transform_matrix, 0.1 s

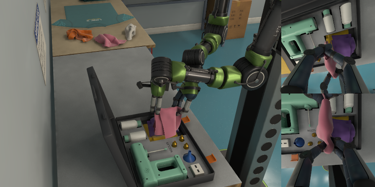R 401 138 153, 36 -2 -93, 8 -100 5, 0, tips 0 -7 146, 12 6 147, -12 5 148. L 502 138 178, 9 0 -100, -30 -95 -3, 0, tips 0 -1 142, 12 2 146, -12 -12 145. Base. Camera 758 1035 884, -18 -81 -56, -98 21 0
right matrix: 0.930 0.083 0.357 0.401 0.096 -0.995 -0.018 0.138 0.354 0.051 -0.934 0.153; gripper: 0.000; thumb: 0.000 -0.007 0.146; index: 0.012 0.006 0.147; middle: -0.012 0.005 0.148
left matrix: 0.949 -0.300 0.094 0.502 -0.302 -0.953 0.004 0.138 0.088 -0.033 -0.996 0.178; gripper: 0.000; thumb: 0.000 -0.001 0.142; index: 0.012 0.002 0.146; middle: -0.012 -0.012 0.145
base: 0.000 0.000 0.000

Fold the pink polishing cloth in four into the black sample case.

right matrix: 0.930 0.083 0.357 0.401 0.095 -0.995 -0.018 0.134 0.354 0.050 -0.934 0.142; thumb: 0.000 0.022 0.128; index: 0.012 -0.016 0.135; middle: -0.012 -0.018 0.135
left matrix: 0.949 -0.300 0.094 0.503 -0.302 -0.953 0.005 0.134 0.088 -0.033 -0.996 0.166; thumb: 0.000 -0.020 0.130; index: 0.012 0.020 0.135; middle: -0.012 0.000 0.139
